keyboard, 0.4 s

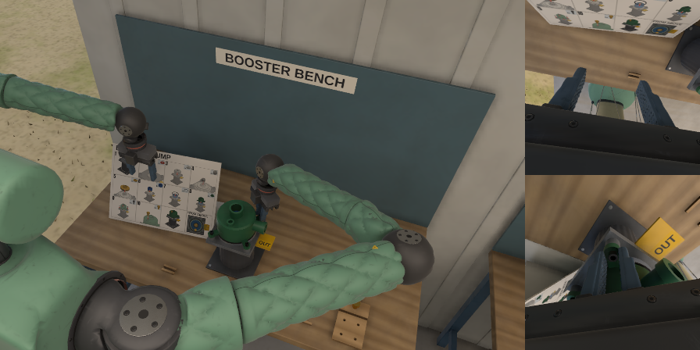R 36 1056 890, -10 99 -5, 48 1 -88, 18. L -353 934 947, 0 100 0, 94 0 -35, 68. Base. Camera 1997, 3 70 71, 100 -4 0

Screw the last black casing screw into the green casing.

R> i4 q46 j2
